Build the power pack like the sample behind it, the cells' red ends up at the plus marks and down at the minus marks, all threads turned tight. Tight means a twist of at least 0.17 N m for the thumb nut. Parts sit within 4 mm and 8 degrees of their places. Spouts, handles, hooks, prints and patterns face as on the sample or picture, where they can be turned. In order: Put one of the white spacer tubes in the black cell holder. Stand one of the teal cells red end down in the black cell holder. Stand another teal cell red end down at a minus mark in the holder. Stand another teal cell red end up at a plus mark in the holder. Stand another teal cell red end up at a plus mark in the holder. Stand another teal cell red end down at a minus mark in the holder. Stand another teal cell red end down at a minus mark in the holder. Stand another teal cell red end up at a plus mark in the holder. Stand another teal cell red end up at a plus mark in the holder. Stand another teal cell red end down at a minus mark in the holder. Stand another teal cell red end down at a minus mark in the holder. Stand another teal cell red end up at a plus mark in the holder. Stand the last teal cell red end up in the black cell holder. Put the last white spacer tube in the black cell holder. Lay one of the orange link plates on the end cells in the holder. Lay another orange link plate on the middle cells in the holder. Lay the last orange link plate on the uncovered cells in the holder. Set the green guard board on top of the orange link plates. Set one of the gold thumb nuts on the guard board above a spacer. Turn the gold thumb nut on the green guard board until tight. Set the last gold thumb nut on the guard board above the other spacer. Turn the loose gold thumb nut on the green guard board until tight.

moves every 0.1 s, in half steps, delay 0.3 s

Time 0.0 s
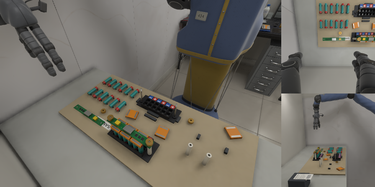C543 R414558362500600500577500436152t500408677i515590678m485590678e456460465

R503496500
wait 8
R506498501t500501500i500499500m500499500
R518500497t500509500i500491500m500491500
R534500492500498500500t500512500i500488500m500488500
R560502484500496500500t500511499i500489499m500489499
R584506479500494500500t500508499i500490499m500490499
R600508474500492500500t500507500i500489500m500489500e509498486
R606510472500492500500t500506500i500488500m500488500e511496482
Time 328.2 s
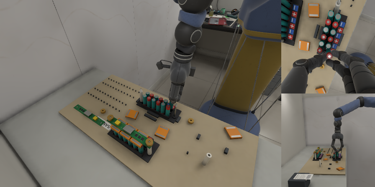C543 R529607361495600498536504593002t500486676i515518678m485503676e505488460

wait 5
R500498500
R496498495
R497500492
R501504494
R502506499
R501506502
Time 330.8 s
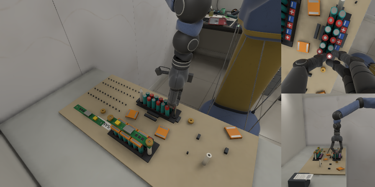C543 R528613359495600498536504593002t500486676i515518678m485503676e505491458

Rt500496499i500503499
Rt500497500
Ri500499500
R501494502i500497500m500501500
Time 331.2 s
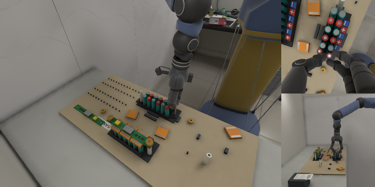C543 R528613359495600498536504593008t500483676i515521679m485506675e505491458

R502488503
R504480502t500499500
R504472502
R505470504m500505501
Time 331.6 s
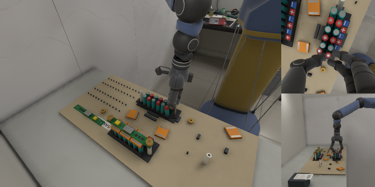C543 R528613359495600498536504593012t500481676i515522678m485508676e505490458

R505476504m500508501
R504484502m500508502
R503490500i500499500
Rm500503501
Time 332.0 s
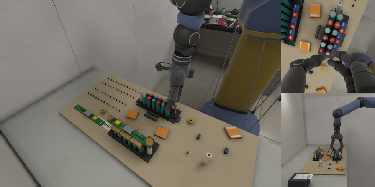C543 R528608360495600498536504593012t500480676i515520678m485510676e505489459

Rt500500501m500502501
hold
hold
hold
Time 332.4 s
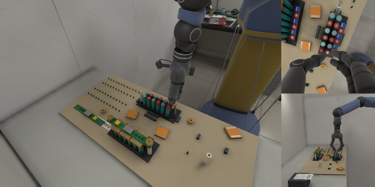C543 R528606360495600498536504593016t500480676i515519678m485517678e505488460

hold
R504488499t500495500i500505500m500506500e500494503
R505476494499502498500e504484495
R511468477499506498500e509466479
R518470457500514500500e516460451
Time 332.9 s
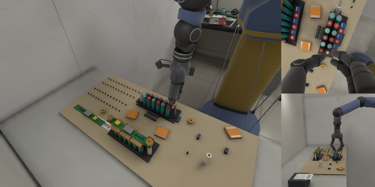C543 R528606360495600498536504593016t500480677i515519678m485518678e505488459

R527482431500522500500
R534496411500528497500
R535508402500530497500
R537510401499532498500
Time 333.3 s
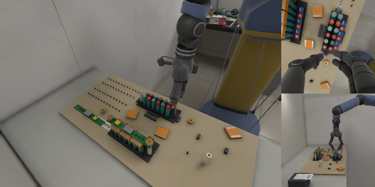C543 R530601355496600498541504591026t500475677i515524678m485524678e507481454

R538510403499532498500e533516406
R540510402498530497500e539516405
R540512402499530498500
R537512404499530498500
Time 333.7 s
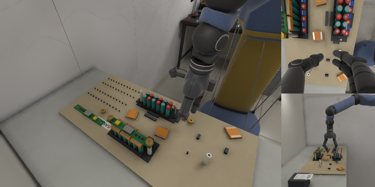C543 R537602334497600499561502580027t500475677i515524678m485524678e513482433

R532514415499528498500
R527516431499522498500
R518514457498514501500
R510508480498508501500
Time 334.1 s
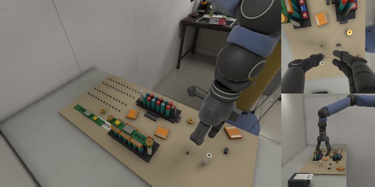C543 R544606312499600500577500563027t500475677i515524678m485524678e522486412

R505502494
hold
hold
hold
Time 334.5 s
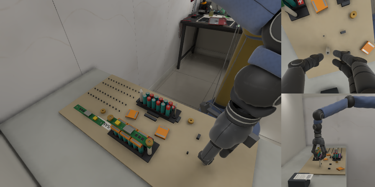C543 R548609301500600500585500553027t500475677i515524678m485524678e528490402

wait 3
R501498502t500503499i500499500m500498499
R500502503t500506498i500497499m500496499
R500508503t500502500i500499500m500499500
R498514501t500503499i500497499m500497499
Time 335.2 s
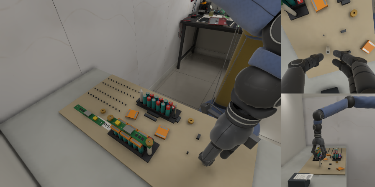C543 R548609301500600500585500553027t500475677i515524678m485524678e528490402

R498520501t500498501i500500501m500500501
R501520502
R503516500
R503508500
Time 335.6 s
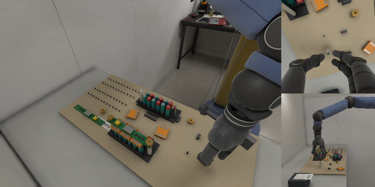C543 R547612301500600500585500553021t500478676i515522678m485522678e528491402

R503502500
hold
hold
Rt500504500i500495500m500495500
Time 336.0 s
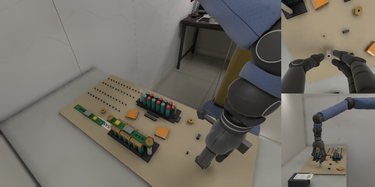C543 R547616301500600500585500553022t500477677i515522678m485522679e528494402

Rt500505500i500494500m500494500
Rt500505500i500494500m500494500
Rt500505500i500494500m500494500
Rt500505500i500494500m500494500
Rt500505500i500494500m500494500
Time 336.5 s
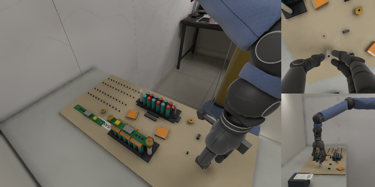C543 R547616301500600500585500553014t500481677i515518679m485518679e528494402

Rt500500499i500499499m500494499
Rt500503499i500495498m500498499
Rt500506497i500493497m500497498
Rt500510497i500491497m500496498
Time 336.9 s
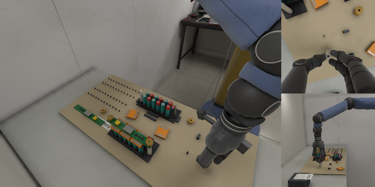C543 R547616301500600500585500553006t500484677i515515680m485512679e528494402

Rt500510496i500490496m500496498
hold
Rt500507497i500489496
R501490502
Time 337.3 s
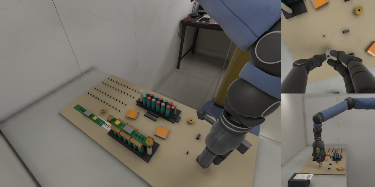C543 R547616301500600500585500553003t500485676i515515679m485507677e528494402

R501482502e502492499
R503470500e503484498
R504462502e505478496
R502454503e506466498
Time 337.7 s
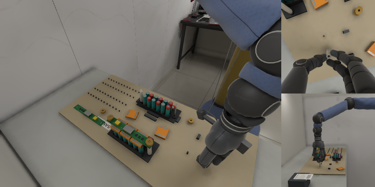C543 R547615301500600500585500553001t500486676i515515679m485505676e528494402

R500450507e505454504
R494452526e493462520
R486458549e478474541
R479466570
